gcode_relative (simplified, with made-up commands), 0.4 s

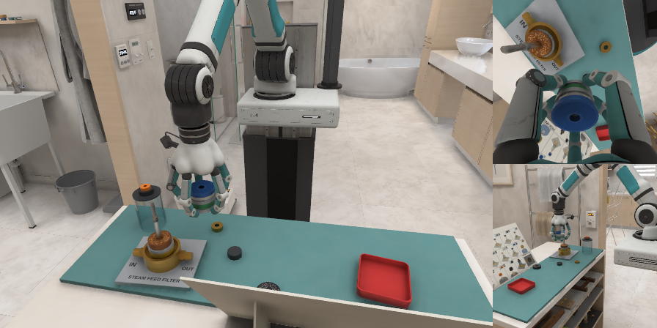R 600 -78 172, 0 -1 -100, -15 99 -1, 51, tips 0 -34 146, 33 -11 146, 20 27 146, -20 27 146, -33 -11 146. Base. Camera 1131 152 553, -86 -21 -46, -22 98 -4

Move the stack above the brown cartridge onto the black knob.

G91 G1 X-16.6 Y47.4 Z-59.2 A0.0 B0.0 C-6.2 S37.0
